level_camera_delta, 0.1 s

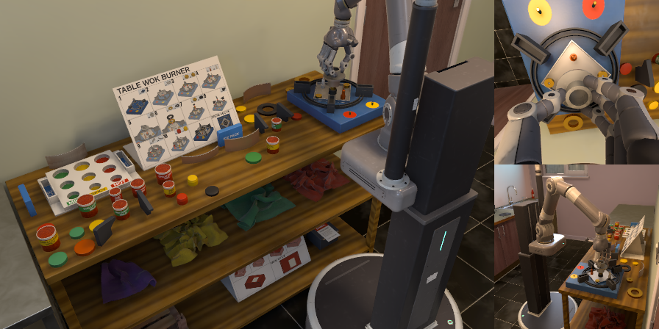R 319 846 1739, -6 100 -3, -91 -7 -41, 40, tips 0 -29 176, 30 20 176, 0 34 179, -30 19 176. Base. Camera 1010, -2 60 80, 100 4 0

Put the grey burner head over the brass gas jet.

R500505500500500500485t500512497i500500500m500481495r500500500 B500500500
